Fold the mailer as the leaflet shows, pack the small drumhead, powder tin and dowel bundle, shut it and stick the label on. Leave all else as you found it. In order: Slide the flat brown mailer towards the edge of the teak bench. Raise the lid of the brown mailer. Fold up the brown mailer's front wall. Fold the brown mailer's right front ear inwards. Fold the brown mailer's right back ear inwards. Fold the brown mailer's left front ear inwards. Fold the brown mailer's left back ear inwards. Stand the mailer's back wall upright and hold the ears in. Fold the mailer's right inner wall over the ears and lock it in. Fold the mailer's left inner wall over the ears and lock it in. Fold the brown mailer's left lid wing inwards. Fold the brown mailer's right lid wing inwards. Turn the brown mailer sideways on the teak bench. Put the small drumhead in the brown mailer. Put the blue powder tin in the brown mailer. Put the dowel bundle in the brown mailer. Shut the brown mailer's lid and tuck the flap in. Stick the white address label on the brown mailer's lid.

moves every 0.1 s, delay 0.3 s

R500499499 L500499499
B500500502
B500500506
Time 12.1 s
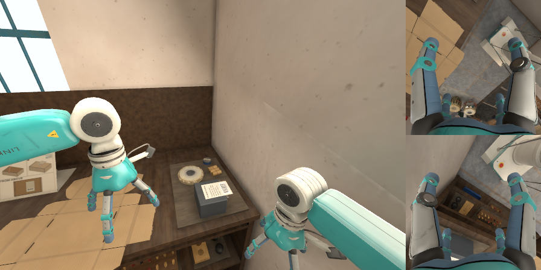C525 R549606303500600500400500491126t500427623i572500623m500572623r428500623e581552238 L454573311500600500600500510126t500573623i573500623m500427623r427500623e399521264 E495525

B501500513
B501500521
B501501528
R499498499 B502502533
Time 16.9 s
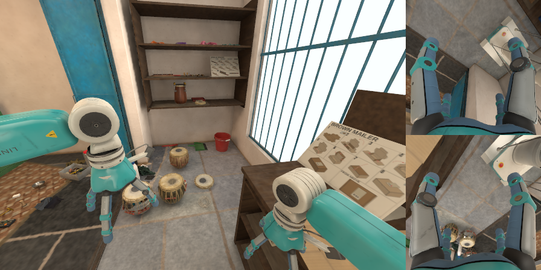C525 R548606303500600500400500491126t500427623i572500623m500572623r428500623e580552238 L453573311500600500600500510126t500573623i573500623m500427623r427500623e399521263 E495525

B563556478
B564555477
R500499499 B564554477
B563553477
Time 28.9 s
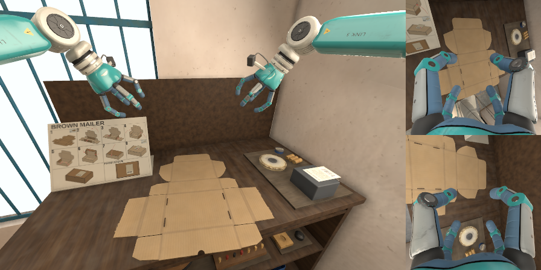C525 R541525377451581532554500584072t500457623i543500623m500543623r457500623e600486296 L443525365540581543555441560072t500543623i542500623m500458623r457500623e398498276 E495525

R500520499e500522500 L500521499e498521500
R500522499e500523500 L500522499e498521500
R500522499e500523500 L500522498e498521500
R500520499e500521500 L501520498e499521500
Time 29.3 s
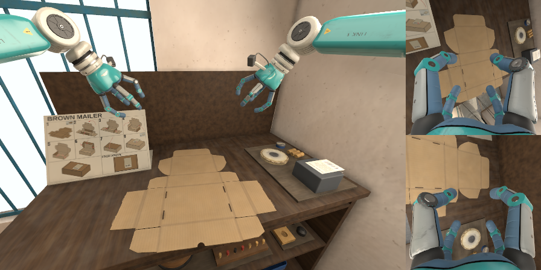C525 R541525377451581532554500584072t500457623i543500623m500543623r457500623e600487296 L443525365540581543555441560072t500543623i542500623m500458623r457500623e397498276 E495525

R500518499e500520500 L500518499e499519500
R500518499e501519500 L500518499e499518500
R500518499e501519500 L500518499e498518500
R500518499e501520501 L500518499e499519501
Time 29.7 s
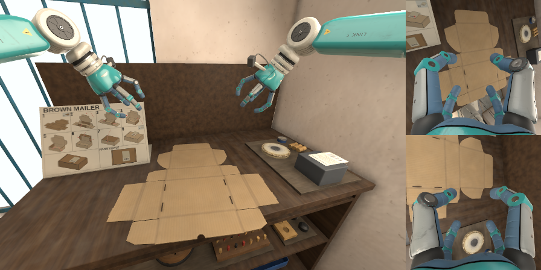C525 R541525377451581532554500584072t500457623i543500623m500543623r457500623e600487296 L443525365540581543555441560072t500543623i542500623m500458623r457500623e397498276 E495525

R500520499e501521500 L500519499e499520501
R500520499e501521500 L500519499e499520500
R500518499e501520500 L500519499e498519500
R500517498e501520501 L500518499e498519501
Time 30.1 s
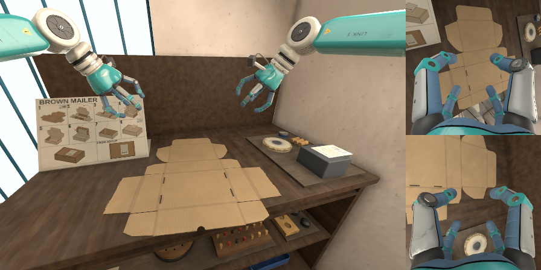C525 R541525377451581532554500584072t500457623i543500623m500543623r457500623e601486296 L443525365540581543555441560072t500543623i542500623m500458623r457500623e396497276 E495525

R500519499e501522501 L500520499e499520501
R501521499e501522501 L500521499e499521500
R501520499e501521501 L500519499e498520500
R500520499e501521501 L500519499e498520501
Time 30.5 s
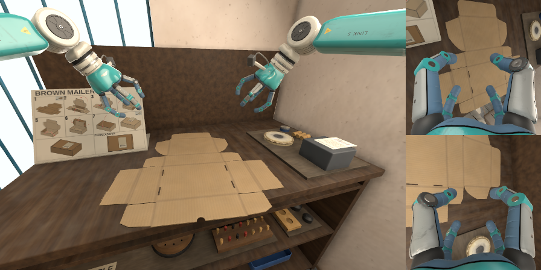C525 R541524377451581532554500584072t500457623i543500623m500543623r457500623e601486296 L443525365540581543555441560072t500543623i542500623m500458623r457500623e395496276 E495525

R500520499e501521501 L500519499e498520501
R500519499e501521501 L500520499e498520501
R500518499e501521501 L500519499e498519501
R500518499e501520501 L501518499e498519501
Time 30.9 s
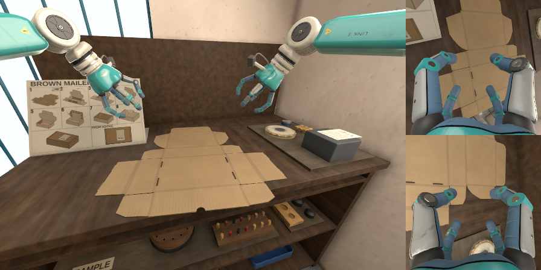C525 R541525377451581532554500584072t500457623i543500623m500543623r457500623e602486296 L443525365540581543555441560072t500543623i542500623m500458623r457500623e394496277 E495525

R500518499e502519501 L501517499e498519501
R500518499e502520501 L500517499e498519501
R500518499e502520501 L499518499e498519501
R500517499e502519501 L500518499e497518501
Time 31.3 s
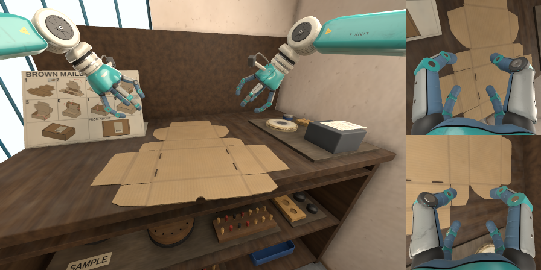C525 R541525376451581532554500584072t500457623i543500623m500543623r457500623e602485297 L443525365540581543555441560072t500543623i542500623m500458623r457500623e394494277 E495525

R500518499e502520502 L500518499e497519501
R500517499e502521502 L500518499e497519502
R500515499e502520502 L500515499e497518502
R500511499e502516502 L500511499e497515502
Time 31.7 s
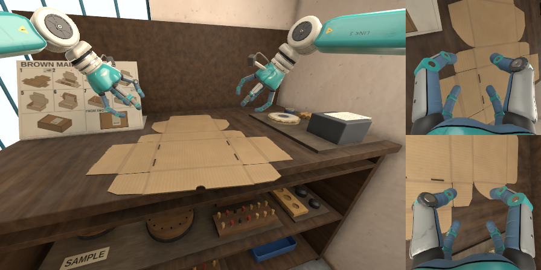C525 R541524376451581532554500584072t500457623i543500623m500543623r457500623e603485297 L443524365540581543555441559072t500543623i542500623m500458623r457500623e393493277 E495525

R500507499e502511501 L500507499e497510501
R500504499e501506501 L500504499
hold
R500499499
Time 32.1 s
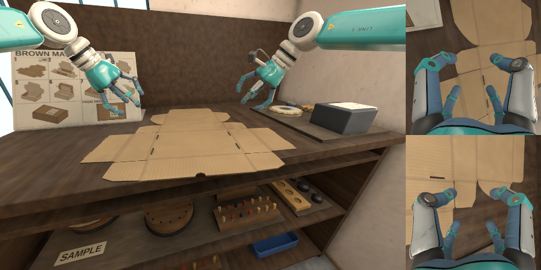C525 R541522376451581532554500584072t500457623i543500623m500543623r457500623e604484298 L443522365540581543555441560072t500543623i542500623m500458623r457500623e391492277 E495525

hold
hold
hold
E500498
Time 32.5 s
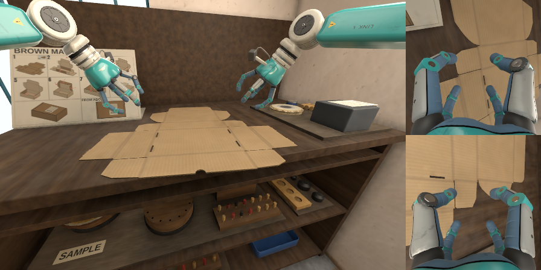C525 R541521376451581532554500584072t500457623i543500623m500543623r457500623e604484298 L443522365540581543555441559072t500543623i542500623m500458623r457500623e391492278 E495525

E501491
E501482
E501481
hold
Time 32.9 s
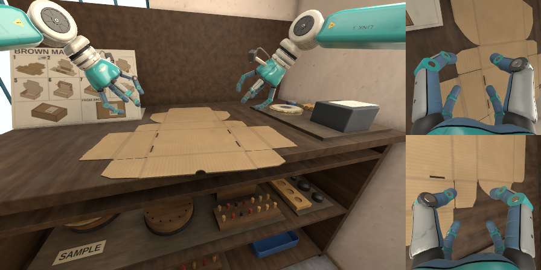C524 R541522376451581532554500584072t500457623i543500623m500543623r457500623e604484298 L443522365540581543555441559072t500543623i542500623m500458623r457500623e391492278 E495524

hold
hold
hold
hold
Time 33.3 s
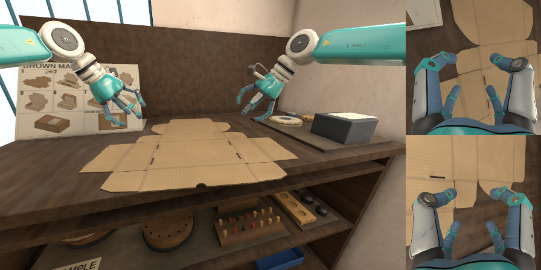C521 R541523376451581532555500584072t500457623i543500623m500543623r457500623e605486297 L443524365540581543555441559072t500543623i542500623m500458623r457500623e391494278 E495521

hold
R500500500 L500500500
R500509505 L500511505
R501519510 L499523512
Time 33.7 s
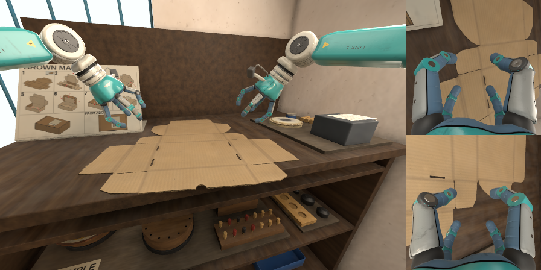C520 R541523376451581532555500584072t500457623i543500623m500543623r457500623e605486297 L443524365540581543555441559072t500543623i542500623m500458623r457500623e391494278 E495521

R500524513 L499528514
R500523513501499500500 L499526511
R500519509 L499520506
R500515505 L500515502
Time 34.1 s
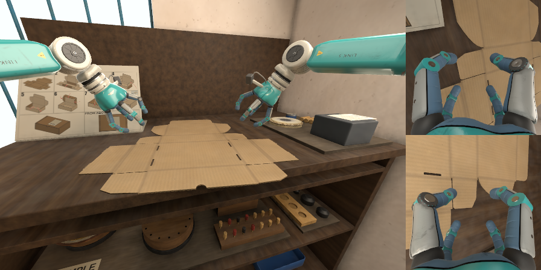C520 R542531379451581532555500584072t500457623i543500623m500543623r457500623e600489298 L443532369540581543555441559072t500543623i542500623m500458623r457500623e395497279 E495521

R500512502 L501512499
R500511500 L500511499
R501510499 L500506499
R500509499 L500504499
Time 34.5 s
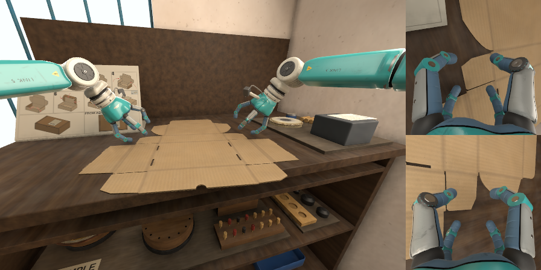C520 R541538383450581532554500584072t500457623i543500623m500543623r457500623e596492299 L443540371540581543555441559072t500543623i542500623m500458623r457500623e397500280 E495521

R500506500 Lm500495501
Rr497500501 Lm500494501
R499503500r495500501 Lm500493501
Rr494500501 Lm500492501
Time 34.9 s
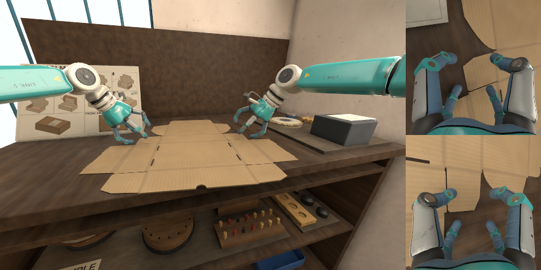C520 R542542383451581532554499584072t500457623i543500623m500543623r461500622e595494299 L443541371540581543555441559068t500543623i542500623m500461622r457500623e398501280 E495521

R499502499r493500502 Lm500491501
R499502497r492500502 L501502497m500490501
R500502495r491500502 L501501495
R500501493r490500501 L501501493m500489502
R500501491r489500501 L500500491m500488502
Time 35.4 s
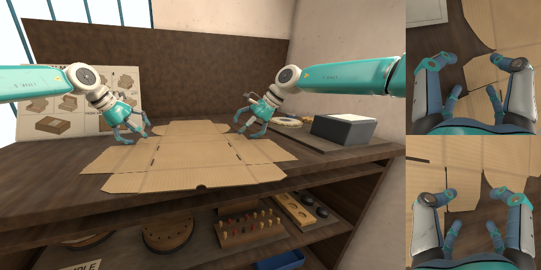C520 R542541383451581532554499584072t500457623i543500623m500543623r461500623e596494299 L443541371540581543556441559069t500543623i542500623m500461622r457500623e397500280 E495521

R499501486499499500500r488500501 L498501483500498499500m500488501
R497501482499498500500r488500501 L497501474499497499500m500488501
R496501479499497500500r487500501 L496502469499497500500m500488500
R496502478500497500500r487500500 L496502468499497500500m500487500
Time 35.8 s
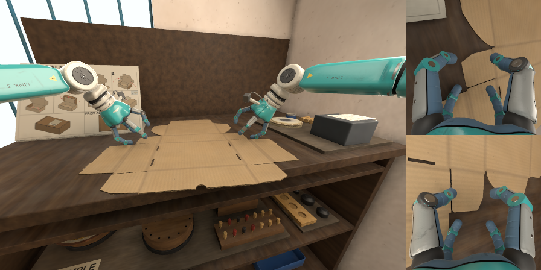C520 R541541379451581532553499585072t500457623i543500623m500543623r461500623e599494297 L443540367540581544555441559070t500543623i542500623m500460623r457500623e394501277 E495521

R496503478500497500500 L496502468499497500500
R495503478499497501500r487500500 L496502469500497500500m500487500
R495503479499497501500 L496502469500497500500m500487500
R495503478499497500500r487500500 L496502469499497500500
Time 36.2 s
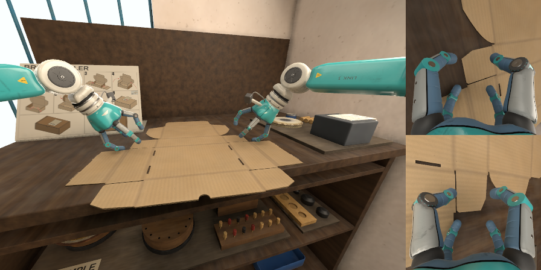C520 R540541371450581530550499587072t500457623i543500623m500543623r459500623e605495295 L442540355538581545552441562071t500543623i542500623m500459623r457500623e384503269 E495521

R495503478499497500500r487500500 L496502469499497500500m500486500
R495503479 L496502471499497500500m500486499
R497503486499499500500r487500500 L498502480
R499503493
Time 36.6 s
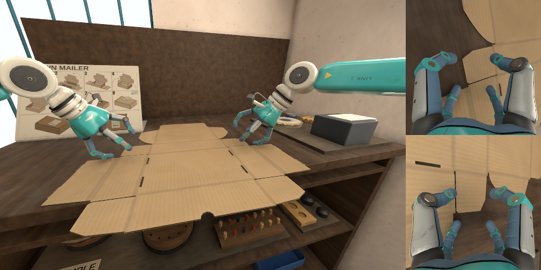C520 R538541363448581528546499589072t500457623i543500623m500543623r458500623e610495292 L441540343536581547550441564072t500543623i542500623m500458623r457500623e377504261 E495521

hold
hold
R501504494 L500502495
R502504491 L500502492
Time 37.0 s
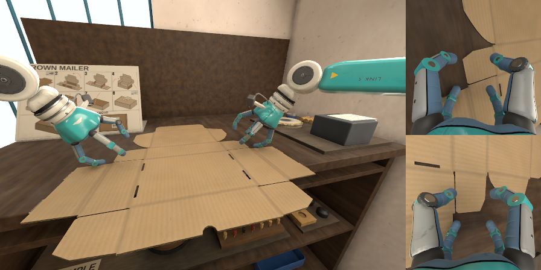C520 R537541360448581527545499589072t500457623i543500623m500543623r457500623e611495291 L440540338535581547549441565073t500543623i542500623m500457623r457500623e375504258 E495521

R502503492 L500502492m500488500
Rr487500500
hold
hold
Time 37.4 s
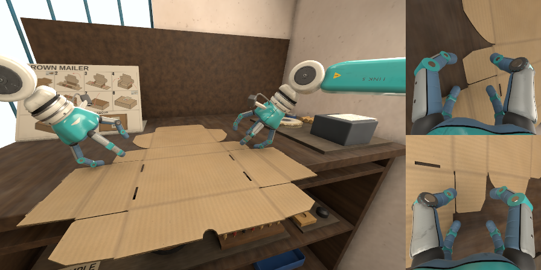C520 R537541358448581527545499589072t500457623i543500623m500543623r458500623e613495290 L440540336535581547549441565073t500543623i542500623m500456623r457500623e374504258 E495521

R500489499t500508500i492500500m500492500r505500501 L500488500t500497499i496500499m500501500r504500499
R498476497499499500500t500512500i488500500m500488500r511500501 L499476504499501498500t500486497i481500496m500518497r519500496
R486475482501491501500t500512500i488500500m500488500r512500500 L495477520495505490500t500476493i466500488m500537489r534500488
R473485463503483501500t500506500i490500500m500490500r513500500 L491489535491509481500t500501501i503500501m500501501r497500501
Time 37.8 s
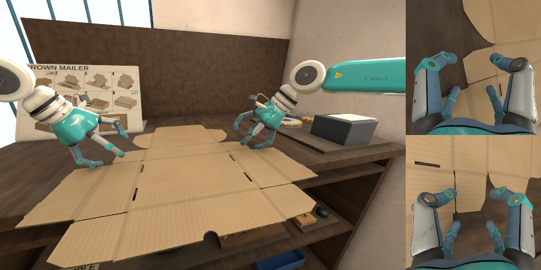C520 R537541358448581527545499589072t500457623i542500623m500542623r457500623e613495290 L440540336535581547549441565074t500543623i542500623m500456623r458500623e374504257 E495521

R468491453504479502500t500506500i495500500m500495500r507500499 L492494539494510473500t500510503
R468491449505479503500i496500500m500496500r506500500 L494494533499509469500
R469489447507479504500t500508498i490500497m500490497r510500497 L494493526503507468500
R471489446508479506500t500501500i498500500m500498500r502500500 L494494522506504468500
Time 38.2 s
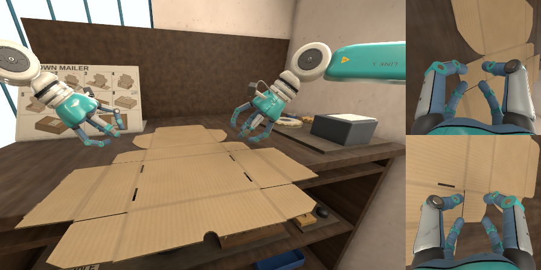C520 R528532345442580518525497597045t500471623i529500623m500529623r470500624e614493290 L438533348559573535540436565053t500535622i531500622m500468622r469500622e378503263 E495521

R473490446510480507500t500499500 L492497519509500468500
R476490444513481509500i503500501m500503501 L489500517511497468500
R480492442517482512500 L487503514512493470500
R485497442520484514500 L487506512512490473500
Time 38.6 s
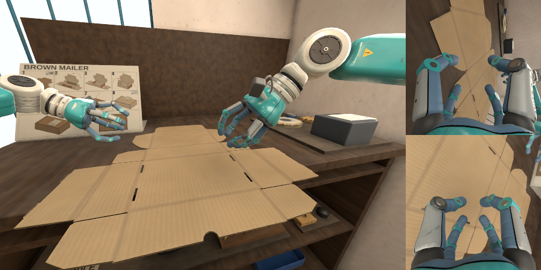C520 R515528322432573508496485599036t500475623i525500623m500525623r475500623e616495288 L436530358587534535509419557065t500539623i539500623m500460623r461500623e389513267 E495521

R496510446525490514500 L491505507508492482500
R506521452529496513500 L496501502
R508527467521499509500
R504530486 L500498499
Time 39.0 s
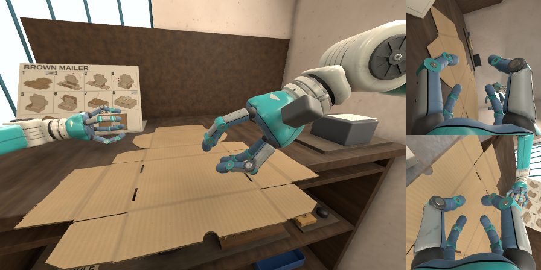C520 R509529298419557512481454587039t500473623i526500623m500526623r474500623e622505278 L431532364588494546472414543065t500539623i539500623m500460623r461500623e400519270 E495521

R500523499
R500509501500500500500
hold
hold
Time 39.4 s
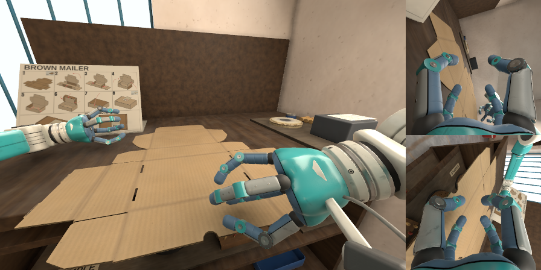C520 R510540290414547521484438576039t500473623i526500623m500526623r474500623e627517265 L430531364588493547471414542065t500539623i539500623m500460623r461500623e400519270 E495521

hold
hold
hold
R500499501
